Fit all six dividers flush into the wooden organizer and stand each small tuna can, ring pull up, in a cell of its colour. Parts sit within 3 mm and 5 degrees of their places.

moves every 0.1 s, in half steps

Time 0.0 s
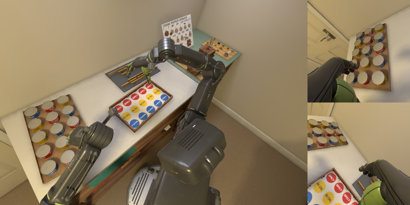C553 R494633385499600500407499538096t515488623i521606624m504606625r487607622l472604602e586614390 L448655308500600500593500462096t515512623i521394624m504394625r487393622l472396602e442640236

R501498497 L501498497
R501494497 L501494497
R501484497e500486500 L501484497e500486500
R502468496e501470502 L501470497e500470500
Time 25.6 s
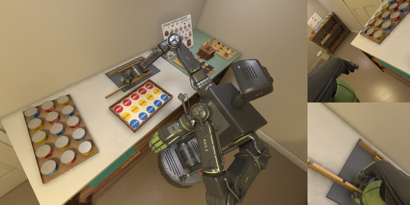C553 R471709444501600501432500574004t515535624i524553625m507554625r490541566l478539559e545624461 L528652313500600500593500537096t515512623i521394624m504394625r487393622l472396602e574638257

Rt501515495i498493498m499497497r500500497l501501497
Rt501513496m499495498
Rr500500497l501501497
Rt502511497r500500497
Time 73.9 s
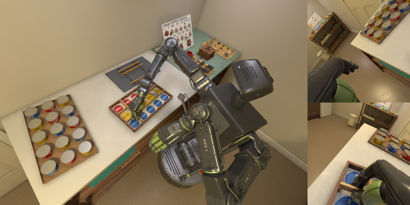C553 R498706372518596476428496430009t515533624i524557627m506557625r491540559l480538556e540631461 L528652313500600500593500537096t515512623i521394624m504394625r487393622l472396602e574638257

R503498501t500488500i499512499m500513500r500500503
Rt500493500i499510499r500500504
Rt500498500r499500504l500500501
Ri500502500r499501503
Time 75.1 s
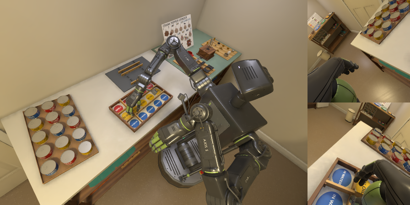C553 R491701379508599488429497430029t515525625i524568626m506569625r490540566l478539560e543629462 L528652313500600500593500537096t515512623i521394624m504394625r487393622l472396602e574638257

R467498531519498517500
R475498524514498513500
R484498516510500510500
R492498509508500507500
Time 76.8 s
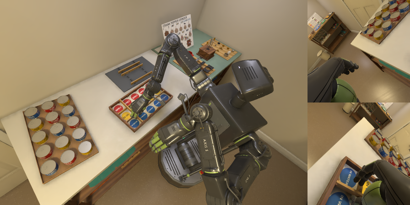C553 R497703373491600505428497430029t515525625i524568626m506569625r490540566l478539560e539621453 L528652313500600500593500537096t515512623i521394624m504394625r487393622l472396602e574638257

hold
hold
hold
R503506501t500506500i500494500m500495500
R502516499
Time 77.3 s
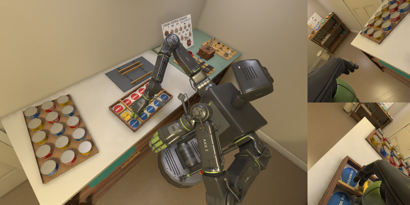C553 R497704373491600505428497430027t515526625i524567626m506568625r490540566l478539560e538621453 L528652313500600500593500537096t515512623i521394624m504394625r487393622l472396602e574638257

R502518499t500506500i500494500m500495500
R502512499t500505500i500494500m500495500
R502506499t500505500i500494500m500495500
R503502498t500505500i500494500m500495500
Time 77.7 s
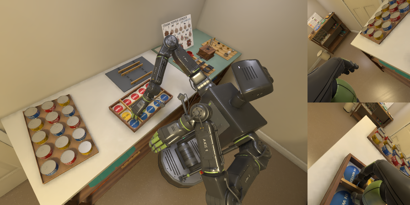C553 R497707373491600505429497430012t515533625i524559626m506561625r490540566l478539560e537623452 L527652313500600500593500537096t515512623i521394624m504394625r487393622l472396602e574638257

R503502498t500505500i500494500m500495500
R503502501t500505500i500494500m500495500
R503502501t500505500i500498500m500495500
Rt500502499i499496499m500499499
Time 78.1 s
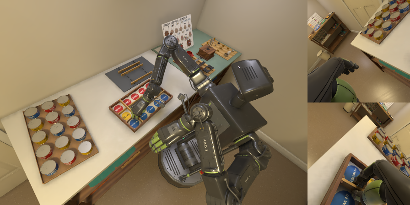C553 R497708373491600505429497430003t515538625i524555627m507556626r490540566l478539560e537624452 L528652313500600500593500537096t515512623i521394624m504394625r487393622l472396602e574638257

Rt501506498i499495498m500497498r500500499l501500499
Rt501510496i498492497m499495497r500500497l501500497
Rt501512496m499494497
Ri498492497r500500497
Rr500500497l501501497
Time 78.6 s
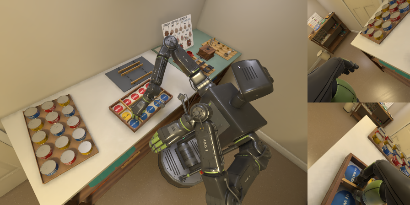C553 R497708373491600505428497430002t515539624i524554626m506556625r490540562l479539556e537624452 L528652313500600500593500537096t515512623i521394624m504394625r487393622l472396602e574638257

hold
Rr500500497
Rr500500497l500500498
Rl501499501
Ri499495498
hold
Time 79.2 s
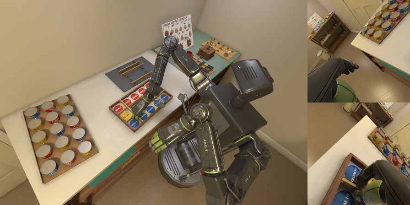C553 R497708373491600505428497430002t515539624i525555626m506556625r490540559l480539555e537624452 L528652313500600500593500537096t515512623i521394624m504394625r487393622l472396602e574638257

Rl501500502
Ri498494498
Rl501499501
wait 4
R502494499499500498500
R502490499496500498500
R502486499495500496500
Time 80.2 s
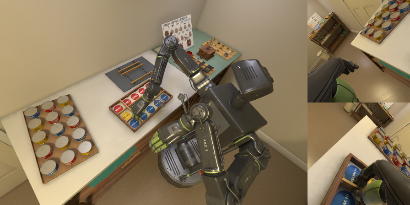C553 R497708373493600504428497430002t515539624i524555626m506556625r490540559l480538556e537623453 L527652313500600500593500537096t515512623i521394624m504394625r487393622l472396602e574638257

R502486499495500496500
R502486499495500496500
R501486497495500496500
R499488498495500496500
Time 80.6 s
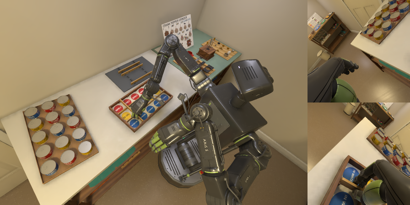C553 R497705373496600500428497430002t515539624i524555626m506556625r490540559l480538556e539622454 L528652313500600500593500537096t515512623i521394624m504394625r487393622l472396602e574638257

R502492499
R503494501499498498500
hold
R502496499500500500500
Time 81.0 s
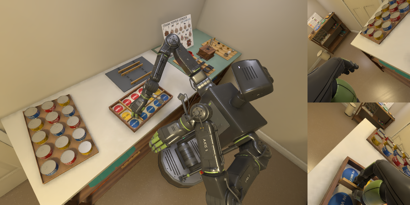C553 R497705373498600499429498430002t515539624i524555626m506556625r490540559l480538556e539621454 L528652313500600500593500537096t515512623i521394624m504394625r487393622l472396602e574638257

hold
R503498498
hold
hold
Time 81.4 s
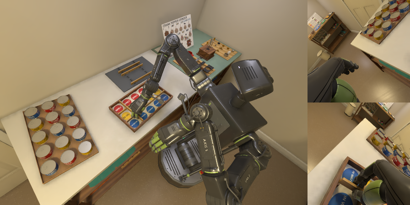C553 R497705373498600499429497430002t515539624i524555626m506556625r490540559l480538556e539621454 L528652313500600500593500537096t515512623i521394624m504394625r487393622l472396602e574638257

hold
R502500499
R503502501499498503500
R504502500500498504500
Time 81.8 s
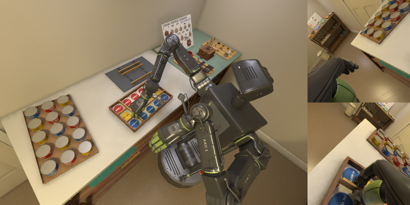C553 R497705373497600498429496429002t515539624i524555626m506556625r490540559l480538556e539622454 L528652313500600500593500537096t515512623i521394624m504394625r487393622l472396602e574638257

R504504500502500503500
R503508498504500502500
R503510498505500504500
hold
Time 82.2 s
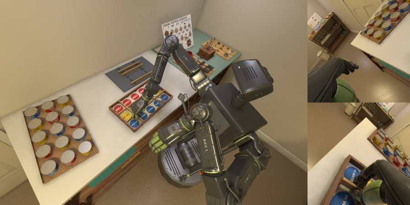C553 R497707373494600501430496429002t515539624i524555626m506556625r490540559l480538556e538623454 L528652313500600500593500537096t515512623i521394624m504394625r487393622l472396602e574638257

hold
hold
R503502498501500502500
R503508498502500503500
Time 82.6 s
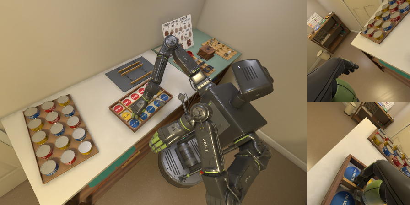C553 R497708373493600501429496429002t515539624i524555626m506556625r490540559l480538556e538624454 L528652313500600500593500537096t515512623i521394624m504394625r487393622l472396602e574638257

R503508498505500504500
R503506498
hold
hold
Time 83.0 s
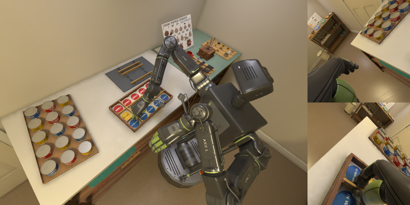C553 R497709373492600503429496429002t514539624i524555626m506556625r490540559l480538556e537625453 L528652313500600500593500537096t515512623i521394624m504394625r487393622l472396602e574638257

R504500500t501508497i499496498m500496498l500499501
Rt500503499i500498499m500499499l500500501
Rt500499500i500501500m500501500l500501500
Rt500497500i500503500m500503500l500501500
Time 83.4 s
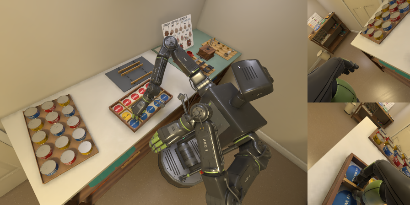C553 R497709373492600503429496429004t514538624i524556626m506557625r490540559l479538556e537625453 L528652313500600500593500537096t515512623i521394624m504394625r487393622l472396602e574638257

Rt500495500i500505500m500505500
R502498499t501486500i499515499m500514500r500500503l500500502
Ri499512499m500510500r500500504
Rt501488500i499508500m500506500r500499503l500501503
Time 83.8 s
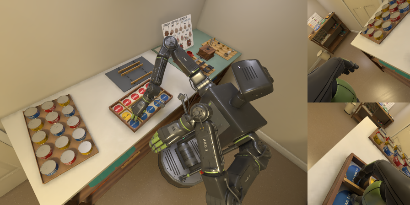C553 R497709373492600503429496429028t515527624i523569625m506569625r490540562l479538558e536625453 L528652313500600500593500537096t515512623i521394624m504394625r487393622l472396602e574638257

Rt500493500i500501500r500500502l500501501
Rt500495500m500499500r500500502l500501501
R502494499r500500502
R503480501501500502500t500498500r500500502
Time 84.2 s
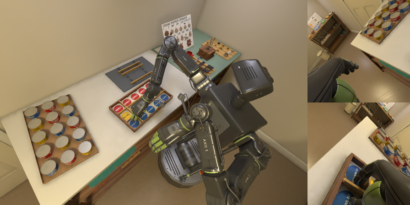C553 R497709373492600503429496429033t515521624i524569625m506568625r491539564l479539559e537625453 L528652313500600500593500537096t515512623i521394624m504394625r487393622l472396602e574638257

R502462503501502502500t500502500r500500502
R502456524500512500500t500504500
R504462551498526501500r500501501
R503478577497538499500
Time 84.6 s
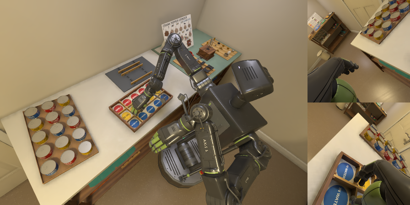C553 R497701380491600503421495439029t515524624i524569625m506568625r491540566l479539559e543623458 L528652313500600500593500537096t515512623i521394624m504394625r487393622l472396602e574638257

R501490594497548499500
R502498603499552498500
R502498600500550500500
R502498584500542500500
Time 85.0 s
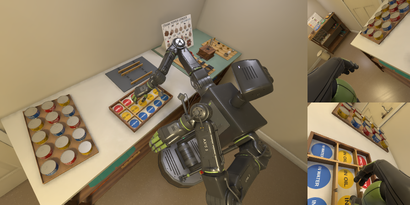C553 R498701401493600503404494471029t515525624i524569625m506568625r491540566l479539559e555638474 L528652314500600500593500537096t515512623i521394624m504394625r487393622l472396602e574638257

R503498565500534500500
R503498556502530499500e524656514
R502500563502532499500e528644500
R502502584499542498500e539610496
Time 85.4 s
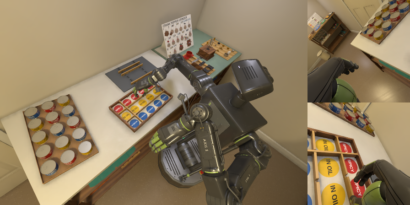C553 R498701414495600503400495494029t515525624i524569625m506568625r491540566l479539559e562669478 L527652313500600500593500537096t515512623i521394624m504394625r487393622l472396602e574638257

R504500599499550498500e546578499
R505498605499554498500e543554498
R503498605500554500500e536540498
R502498603500552500500e530532496
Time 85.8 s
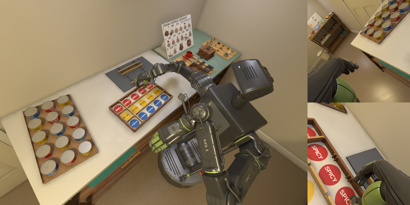C553 R498701435496600503405496532029t515525624i524569625m506568625r491540566l479539559e571684477 L528652313500600500593500537096t515512623i521394624m504394625r487393622l472396602e574638257

R504498604499552498500
R503498602499552498500
R503498597500550500500
R503500586500544500500
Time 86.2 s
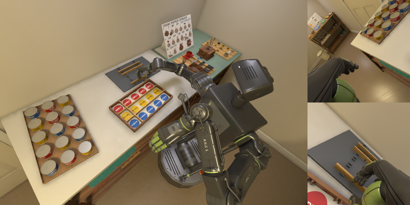C553 R499701456498600501423497564029t515525624i524569625m506568625r491540566l479539559e575689476 L528652313500600500593500537096t515512623i521394624m504394625r487393622l472396602e574638257

R503502572502536499500
R503504554502528499500
R503502533501518502500
R502500515501508502500
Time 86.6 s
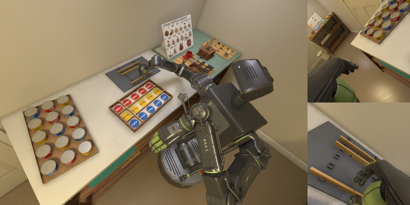C553 R499702466498600502435498576029t515525624i524569625m506568625r491540566l479539559e577691476 L528652313500600500593500537096t515512623i521394624m504394625r487393622l472396602e574638257

hold
R502496499
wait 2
R501514497504502500500t500504500i500496500m500496500e505494504
R502528496508504498500i500495500
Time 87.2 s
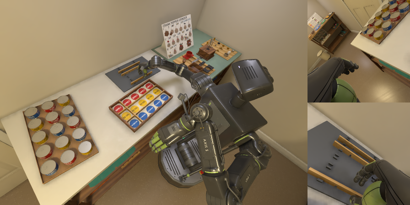C553 R499703466498600503436497577027t515526624i524568625m506568625r491540566l479539559e577690476 L528652313500600500593500537096t515512623i521394624m504394625r487393622l472396602e574638257

R502524496t500504500i500495500m500496500
R501514497t500504500i500495500m500496500
R502508499i500495500m500496500
R502504499t500503500i500495500m500496500
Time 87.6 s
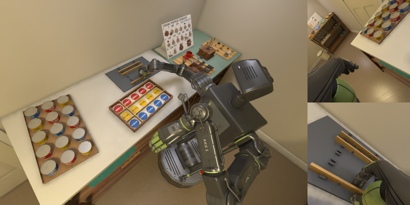C553 R499708466499600506437495577016t515531624i524561625m506562625r491540566l479539559e578690476 L528652313500600500593500537096t515512623i521394624m504394625r487393622l472396602e574638257

R502502499t500503500i500495500m500496500
R502502499t500504500i500495500m500496500
Rt500504500i500495500m500496500
Rt500504500i500494500m500495500
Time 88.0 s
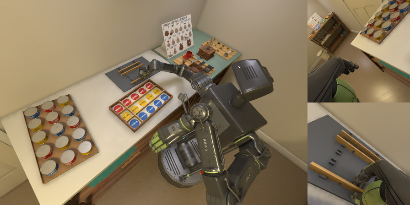C553 R499709466499600505437495577007t515535624i524555626m506557625r491540566l479539559e579691476 L528652313500600500593500537096t515512623i521394624m504394625r487393622l472396602e574638257

Rt500504500i500495500m500495500
Rt499500500i500499499m500498500
Rt500504499i499497499m500499499
Rt501508497i498495498m500497498r499500498l500500498
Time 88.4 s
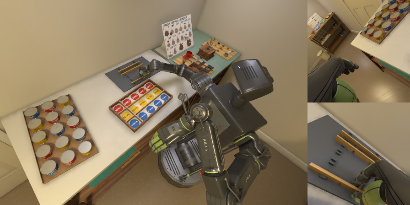C553 R499709466499600505437495577004t515535625i524553626m506555626r491540566l479539559e578691476 L528652313500600500593500537096t515512623i521394624m504394625r487393622l472396602e574638257

Rt501512496i498494498m500496497r500500497l501500497
Rm500495497
Ri499493497m499494497r500500497l501501498
Rr500500497l500500498
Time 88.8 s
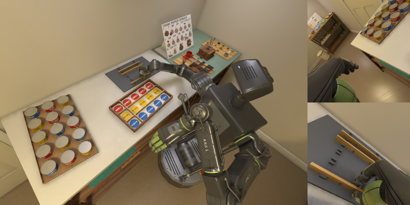C553 R499709466499600505437495577002t515537624i524553626m506555625r491540563l479540556e579691476 L528652313500600500593500537096t515512623i521394624m504394625r487393622l472396602e574638257

Rl501499500
Ri498494498
Rm500495498
Rl501499501
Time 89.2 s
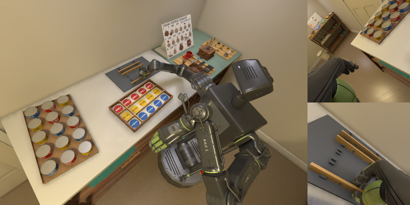C553 R499709466499600505437495577002t515537624i524553626m506555625r491540561l480539556e579691476 L528652313500600500593500537096t515512623i521394624m504394625r487393622l472396602e574638257

hold
hold
hold
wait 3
R502486499
